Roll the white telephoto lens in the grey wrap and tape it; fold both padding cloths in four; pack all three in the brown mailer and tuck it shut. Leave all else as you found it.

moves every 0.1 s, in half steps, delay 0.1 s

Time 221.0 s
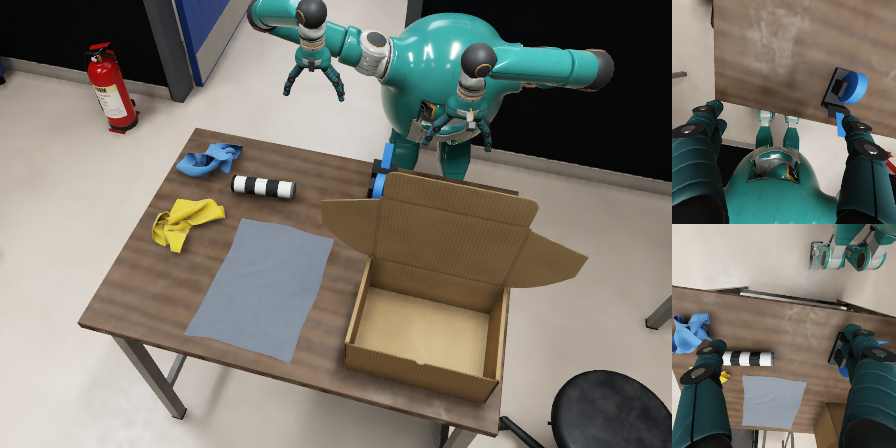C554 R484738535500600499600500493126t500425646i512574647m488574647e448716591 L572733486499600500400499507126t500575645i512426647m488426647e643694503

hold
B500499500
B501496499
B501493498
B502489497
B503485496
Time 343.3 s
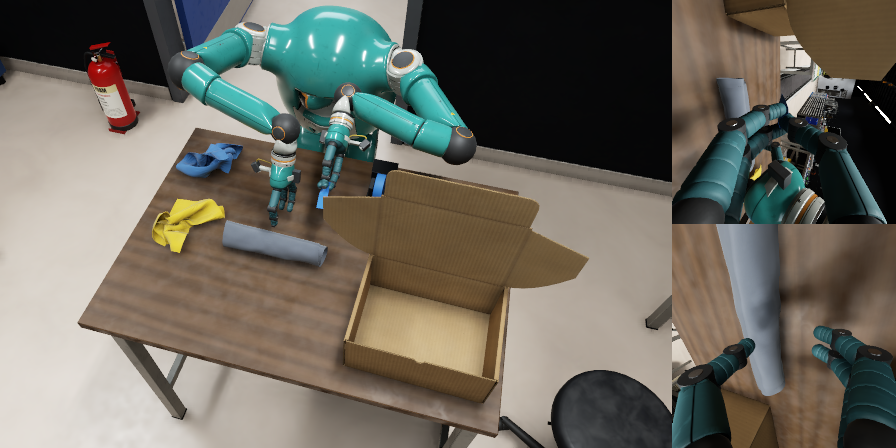C554 R462776461491593464529537589064t500459645i512540646m488540647e406713522 L492748462477538410487407465000t500502645i512494647m488498646e573740486

B514500500
hold
hold
hold
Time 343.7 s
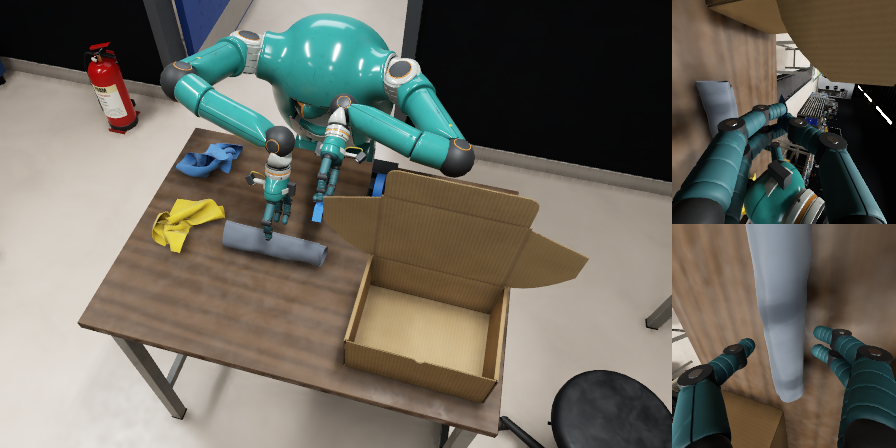C554 R460776453491593464529537589064t500459645i512540646m488540647e404713515 L490748455477538410487407465000t500502645i512494647m488498646e571740479

hold
hold
hold
hold
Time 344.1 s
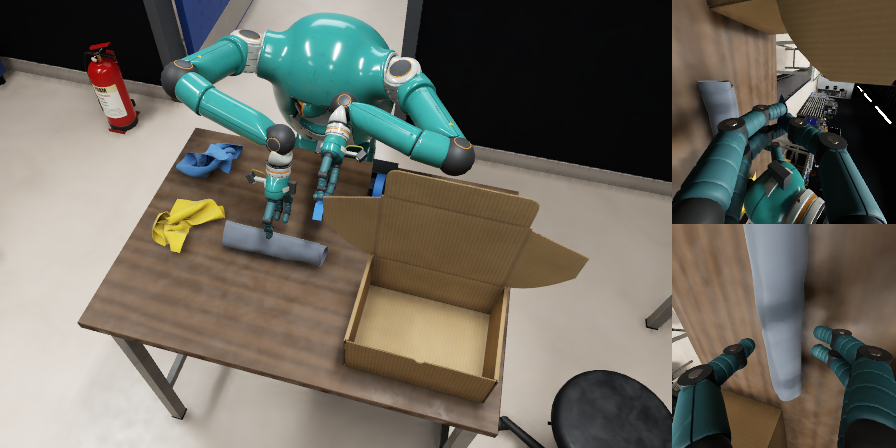C554 R460776454491593464528537588064t500459645i512540646m488540647e404713515 L490748455477537410487407465000t500502645i512494647m488498646e571740479

R499500497
R498502495
R497502492
R497502489497500501500
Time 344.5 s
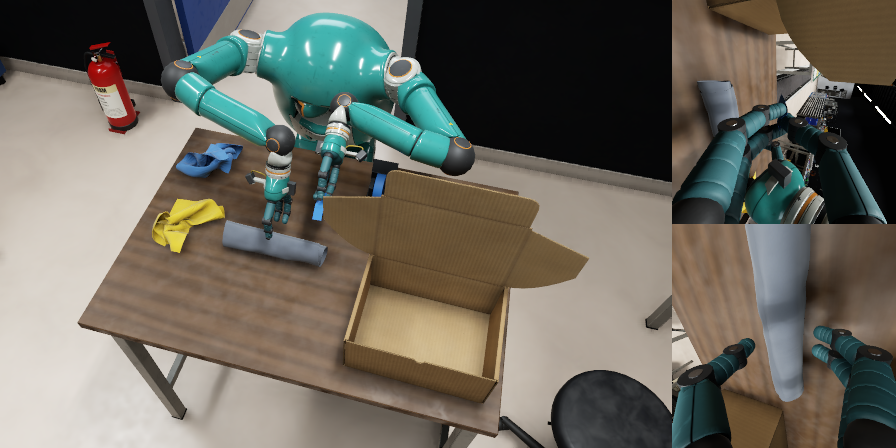C554 R460776453491593464529537588064t500459645i512540646m488540647e404713515 L490748455477537410487407465000t500502645i512494647m488498646e571740479

R496504487
R495506484497500501500
R495508479
R495508479
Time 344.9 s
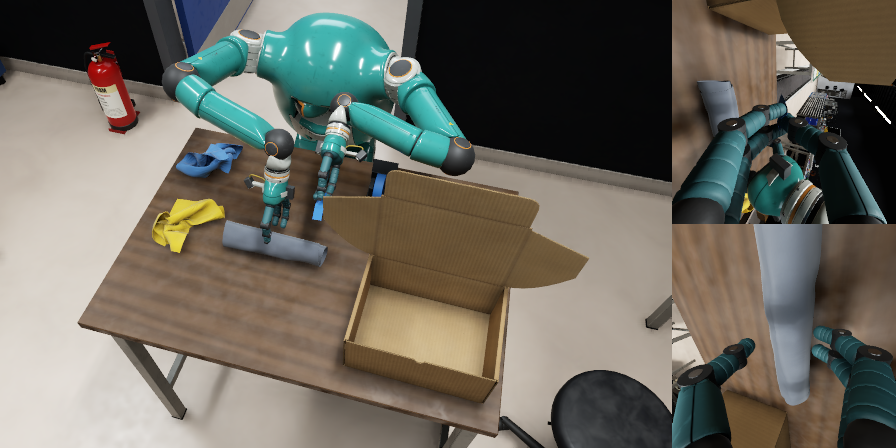C554 R459777450490592463528538588064t500459645i512540646m488540647e405714515 L490748455477537410487407465000t500502645i512494647m488498646e571740479

R493504478
R493500478
R496494478
R496490478
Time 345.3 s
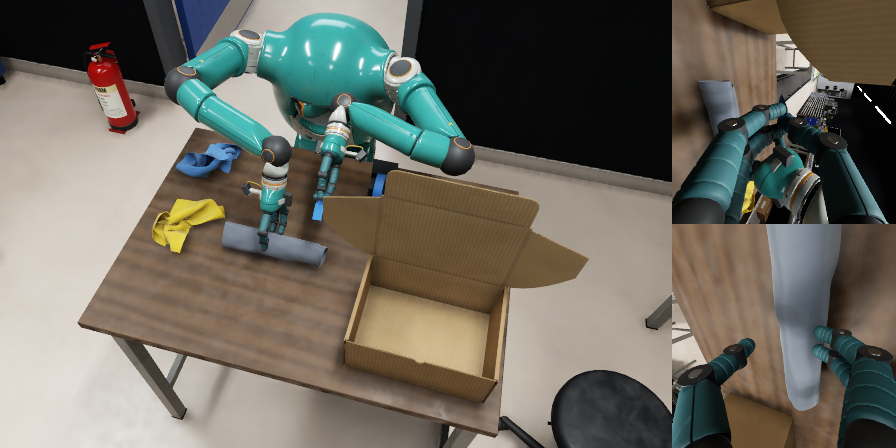C554 R458778446490592463528539588064t500459645i512540646m488540647e406716513 L490748455477537410487407465000t500502645i512494647m488498646e571740479

R493490478
R491492478
R494494477
R494496477
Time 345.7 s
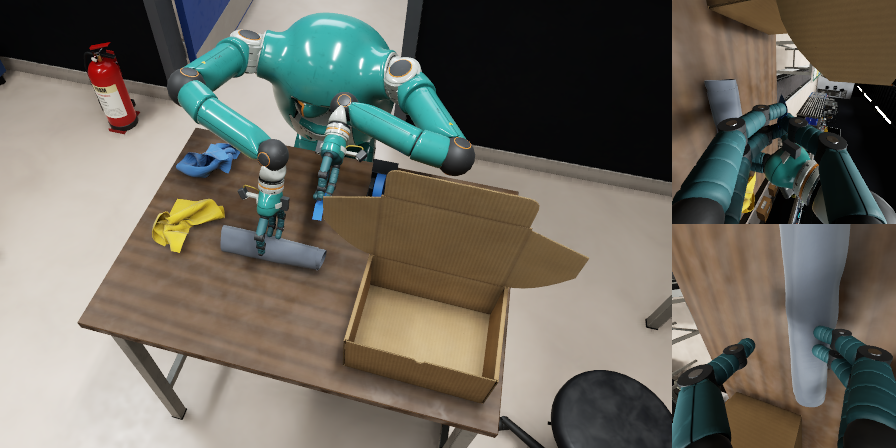C554 R456776440490592463528539588065t500459645i512540646m488540647e407717513 L490748455477537410487407465000t500502645i512494647m488498646e571740479

R494496477
R492498476
R492500476
R494500477
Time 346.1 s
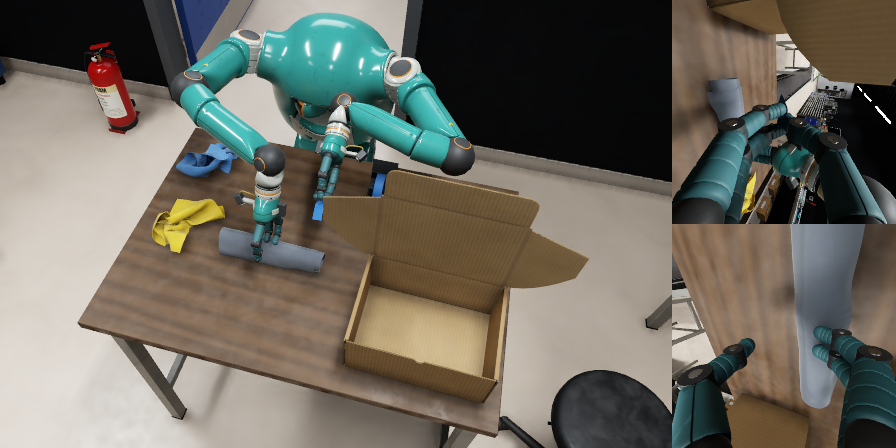C554 R455775435490592463528539588064t500459645i512540646m488540647e410718511 L490748455477537410487407465000t500502645i512494647m488498646e571740479

R494498477
R494500477
R494502477
R494502477
